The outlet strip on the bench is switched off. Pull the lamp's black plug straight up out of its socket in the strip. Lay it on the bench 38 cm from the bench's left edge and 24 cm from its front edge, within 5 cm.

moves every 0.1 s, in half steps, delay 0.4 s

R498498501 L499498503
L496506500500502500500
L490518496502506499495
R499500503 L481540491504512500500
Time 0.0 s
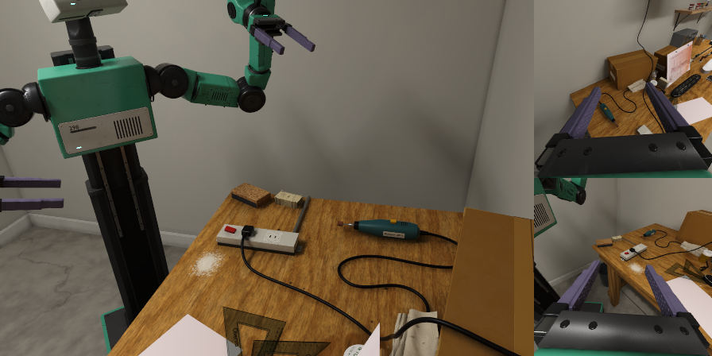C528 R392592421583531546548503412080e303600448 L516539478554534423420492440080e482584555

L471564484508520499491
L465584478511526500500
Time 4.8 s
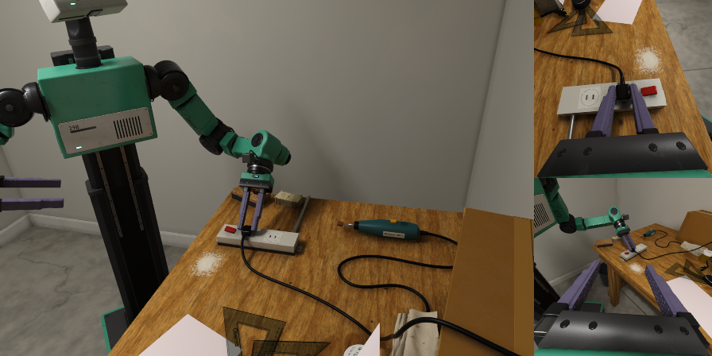C528 R392592421583531546548503412080e303600448 L480642450477564427405500530025e452618552

L498486501
L498478501
L499470503e502500495
L497462503
L497466503
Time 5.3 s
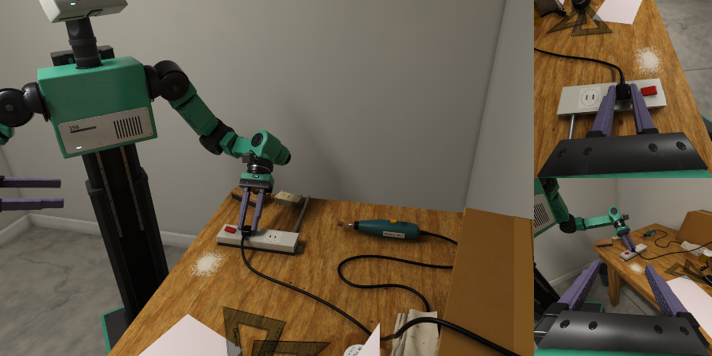C528 R392592421583531546548503412080e303600448 L480642450477565427405500530025e452617552

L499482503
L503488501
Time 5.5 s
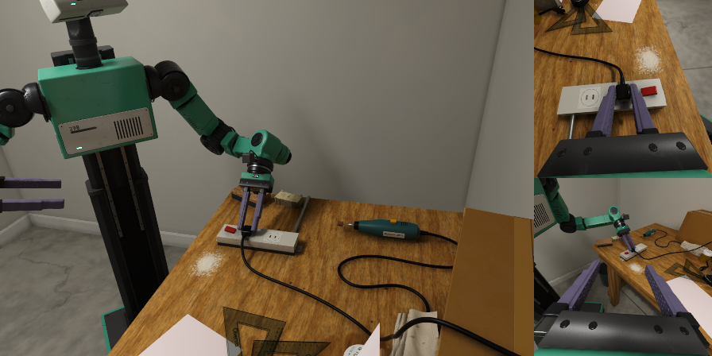C528 R392592421583531546548503412080e303600448 L480641450477566428405499530025e453617551

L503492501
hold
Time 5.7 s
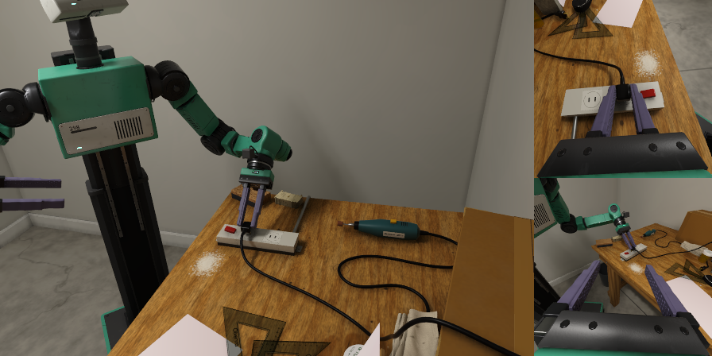C528 R392592421583531546548503412080e303600448 L479636450477564427405500530025e453617551

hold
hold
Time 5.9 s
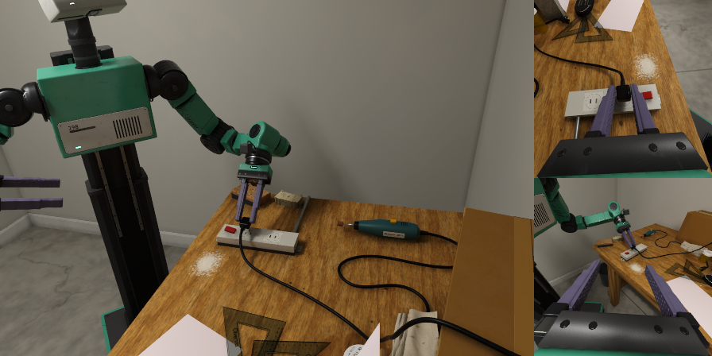C528 R392592421583531546548503412080e303600448 L479635451477564427405500530026e454617551

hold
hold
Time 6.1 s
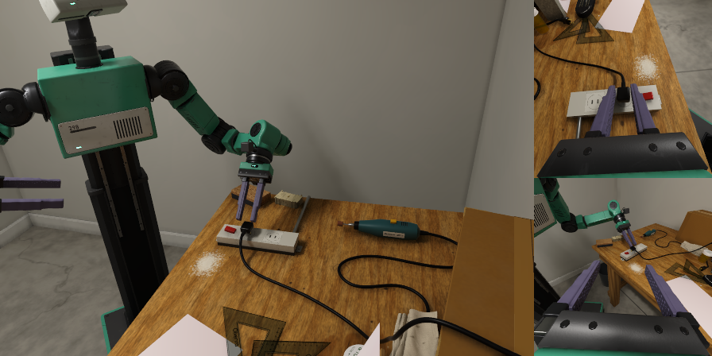C528 R392592421583531546548503412080e303600448 L480634450477564427405500530026e454617551

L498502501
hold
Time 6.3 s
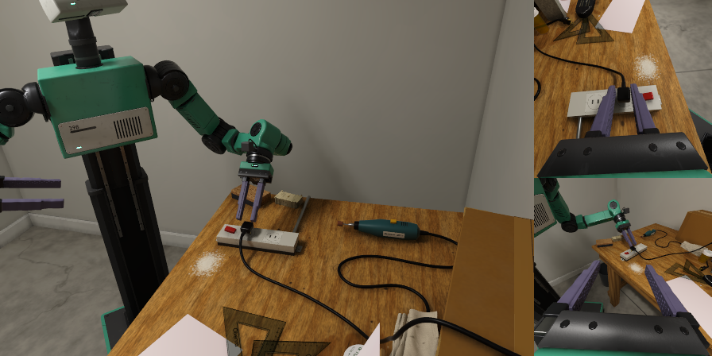C528 R392592421583531546548503412080e303600448 L480634451477564427405500530026e454617551

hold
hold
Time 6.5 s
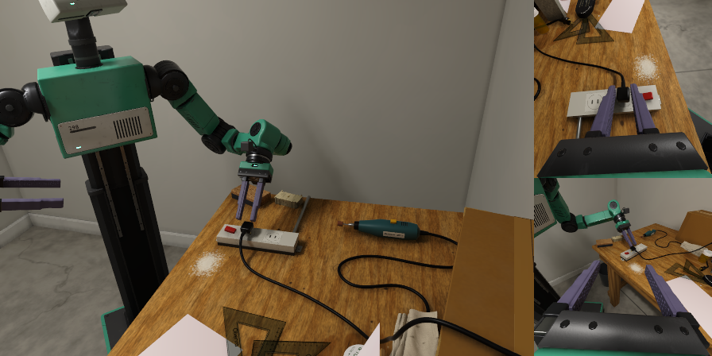C528 R392592421583531546548503412080e303600448 L480634451477564427405500530026e454617551

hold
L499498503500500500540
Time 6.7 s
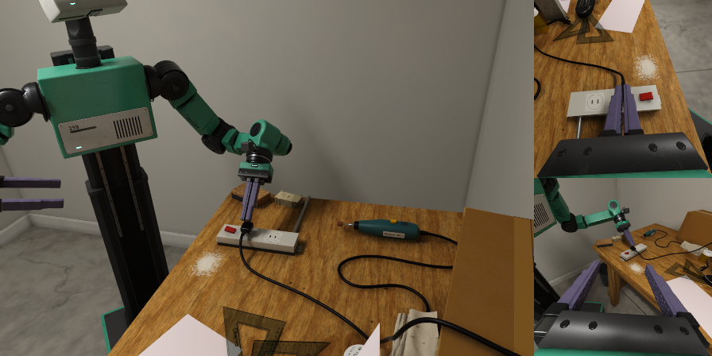C528 R392592421583531546548503412080e303600448 L480634450477564427405500530000e454617551

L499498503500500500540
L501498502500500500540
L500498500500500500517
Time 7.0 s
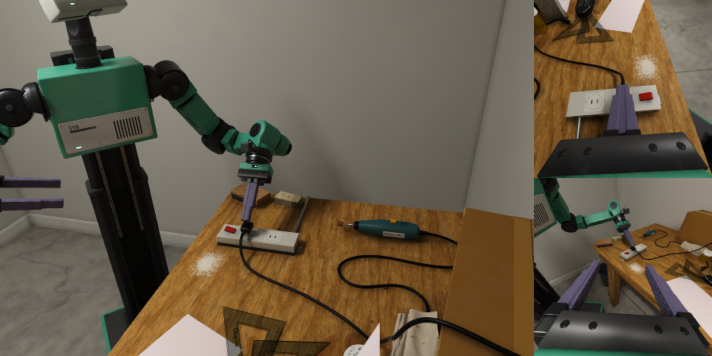C528 R392592421583531546548503412080e303600448 L479634450477564427405500530000e454617551

hold
L499500503
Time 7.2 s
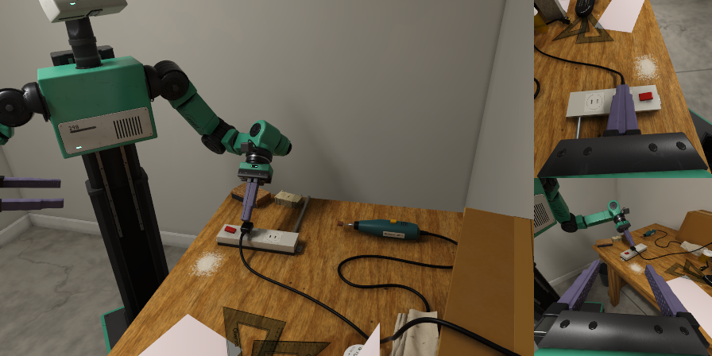C528 R392592421583531546548503412080e303600448 L479634451477564427405500530027e454617551

hold
hold
